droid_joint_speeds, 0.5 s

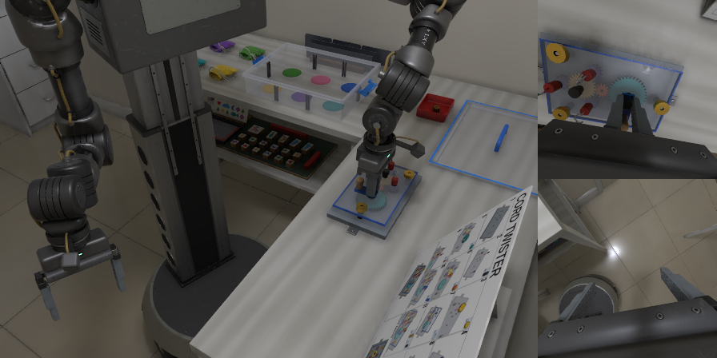R joints -12 -2 23 127 7 -100 -29, 334 -402 95, 23 -13 -97, -1 -99 13, 110. L joints 69 36 -108 102 -63 -23 -7, 425 256 58, 0 0 -100, 33 -94 0, 15. Torso joints 867. Base. Camera 954 -413 789, -63 44 -64, 60 80 -4

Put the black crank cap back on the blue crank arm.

[0.00, 0.00, 0.00, 0.00, 0.00, 0.00, 0.00, 0.00, 0.00, 0.00, 0.00, 0.00, 0.00, 0.00, 0.00, 0.73, 0.000, 0.000, 0.000, 0.000]
